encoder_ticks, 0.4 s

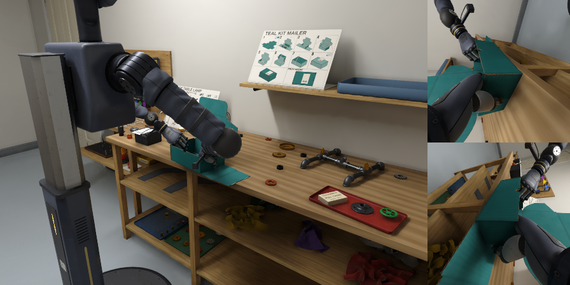R joints 34 44 -74 98 19 -20 -18, 516 -108 810, 64 -4 -77, 12 99 5, 0, tips 14 36 123, 20 46 124, 4 46 124, -12 50 120, -27 52 109. L joints 59 47 -99 90 97 -10 -89, 539 137 819, 62 -9 -78, 16 99 1, 4, tips 15 -49 123, 21 -68 124, 4 -68 123, -12 -67 120, -28 -72 109. Torso joints 775. Base. Camera -461 -1004 1381, 70 64 -33, 67 -74 -1
2438,2547,1202,3168,2260,1815,1845,0,14,36,123,20,46,124,4,46,124,-12,50,120,-27,52,109,2714,2580,916,3076,3146,1936,1035,4,15,-49,123,21,-68,124,4,-68,123,-12,-67,120,-28,-72,109,775,0,0,2048

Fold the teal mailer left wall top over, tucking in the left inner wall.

2510,2563,1129,3159,2350,1840,1820,38,15,10,124,21,71,127,2,74,126,-12,71,121,-27,71,110,2684,2580,950,3077,3186,1928,966,0,17,-78,107,21,-58,121,4,-63,121,-12,-64,119,-28,-73,109,775,0,0,2048
